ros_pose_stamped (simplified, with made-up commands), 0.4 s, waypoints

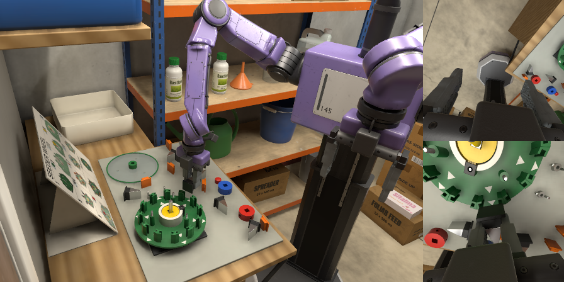R 429 -328 117, -1 0 -100, 9 -100 0, 24. L 526 125 422, 0 0 -100, 0 -100 0, 94. Base. Camera 1067 184 770, -70 -49 -52, -61 79 7
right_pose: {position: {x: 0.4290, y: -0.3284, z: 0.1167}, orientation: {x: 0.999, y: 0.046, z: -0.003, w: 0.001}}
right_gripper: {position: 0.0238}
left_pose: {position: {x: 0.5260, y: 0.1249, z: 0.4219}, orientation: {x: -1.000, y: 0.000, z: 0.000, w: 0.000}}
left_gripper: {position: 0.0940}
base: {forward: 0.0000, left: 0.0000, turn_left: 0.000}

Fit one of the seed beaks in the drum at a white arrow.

right_pose: {position: {x: 0.4295, y: -0.3272, z: 0.1115}, orientation: {x: 0.999, y: 0.049, z: -0.001, w: -0.002}}
right_gripper: {position: 0.0000}
left_pose: {position: {x: 0.5252, y: 0.1243, z: 0.4223}, orientation: {x: -1.000, y: 0.000, z: 0.000, w: 0.000}}
base: {forward: 0.0002, left: 0.0000, turn_left: 0.000}
